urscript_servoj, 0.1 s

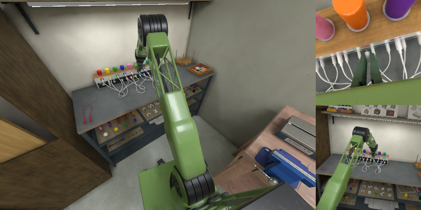R joints 0 47 80 10 27 -19, 1098 21 90, 45 8 -89, 18 -98 0, 10. Torso joints 584. Base. Camera 17 169 648, 67 -23 -71, -32 -95 0
servoj([-0.0014, 0.8151, 1.3974, 0.1816, 0.4716, -0.3237])
rq_move(230)
set_torso([0.584])
set_base([0.000, 0.000, 0.0000])

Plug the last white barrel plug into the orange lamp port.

servoj([-0.0021, 0.8170, 1.3932, 0.1798, 0.4739, -0.3207])
rq_move(255)
